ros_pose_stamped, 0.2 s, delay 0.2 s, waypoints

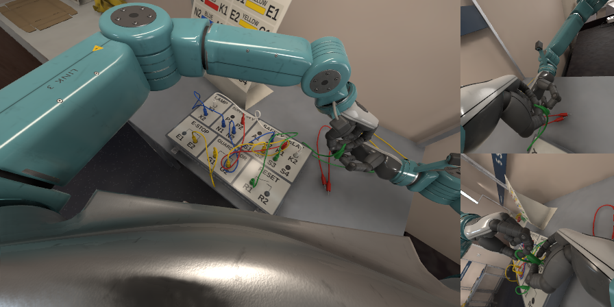R 329 -232 996, -26 97 0, 90 24 -37, 8, tips 18 30 106, 18 64 108, 7 43 69. L 339 -237 1016, -27 -14 -95, -28 96 -6, 0, tips 17 -39 106, 18 -57 108, 6 -45 63. Base. Camera 126 9 1353, 44 6 -90, 14 -99 0
right_pose: {position: {x: 0.3293, y: -0.2316, z: 0.9958}, orientation: {x: -0.528, y: -0.468, z: -0.318, w: 0.633}}
right_gripper: {position: 0.0084}
right_thumb: {thumb_x: 0.0176, thumb_y: 0.0297, thumb_z: 0.1061}
right_index: {index_x: 0.0176, index_y: 0.0635, index_z: 0.1077}
right_middle: {middle_x: 0.0066, middle_y: 0.0426, middle_z: 0.0693}
left_pose: {position: {x: 0.3391, y: -0.2367, z: 1.0163}, orientation: {x: 0.135, y: -0.979, z: 0.052, w: 0.146}}
left_gripper: {position: 0.0000}
left_thumb: {thumb_x: 0.0173, thumb_y: -0.0394, thumb_z: 0.1062}
left_index: {index_x: 0.0184, index_y: -0.0569, index_z: 0.1080}
left_middle: {middle_x: 0.0064, middle_y: -0.0446, middle_z: 0.0629}
base: {forward: 0.0000, left: 0.0000, turn_left: 0.000}

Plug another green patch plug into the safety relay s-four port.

right_pose: {position: {x: 0.3383, y: -0.2654, z: 0.9922}, orientation: {x: -0.531, y: -0.470, z: -0.318, w: 0.630}}
right_gripper: {position: 0.0090}
right_thumb: {thumb_x: 0.0176, thumb_y: 0.0298, thumb_z: 0.1061}
right_index: {index_x: 0.0173, index_y: 0.0628, index_z: 0.1068}
right_middle: {middle_x: 0.0066, middle_y: 0.0436, middle_z: 0.0743}
left_pose: {position: {x: 0.3385, y: -0.2366, z: 1.0163}, orientation: {x: 0.135, y: -0.979, z: 0.052, w: 0.146}}
left_thumb: {thumb_x: 0.0193, thumb_y: -0.0483, thumb_z: 0.1009}
left_index: {index_x: 0.0202, index_y: -0.0469, index_z: 0.1019}
left_middle: {middle_x: 0.0064, middle_y: -0.0447, middle_z: 0.0629}
base: {forward: 0.0004, left: 0.0006, turn_left: 0.000}
